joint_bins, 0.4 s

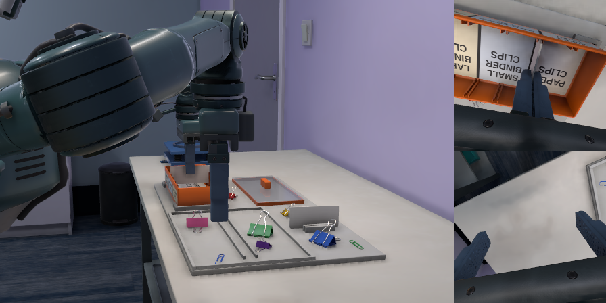R joints 109 40 -88 111 -71 98 -107, 393 -136 958, 0 0 -100, 0 100 0, 110. L joints 117 95 -109 108 90 -99 24, 339 492 865, 0 1 -100, -19 98 1, 1. Torso joints 262. Base. Camera 377 -887 1157, 4 98 -18, 100 -4 0

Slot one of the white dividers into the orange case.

128 127 128 127 128 128 128 255 118 129 121 128 124 143 127 0 128 128 128 128
